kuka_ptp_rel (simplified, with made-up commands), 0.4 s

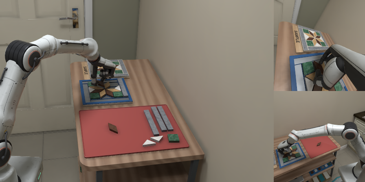R joints -63 30 80 -17 39 0, 387 670 37, 0 -1 -100, 54 84 -1, 13, tips 24 42 155, 25 89 157, 9 64 89, -14 60 80, -31 59 73. Torso joints 378. Base. Camera 520 -858 891, 4 86 -50, 100 -1 6

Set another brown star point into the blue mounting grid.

PTP_REL {A1 -0.01, A2 0.23, A3 -0.17, A4 -0.01, A5 -0.07, A6 0.06}
GRIP(0.0)
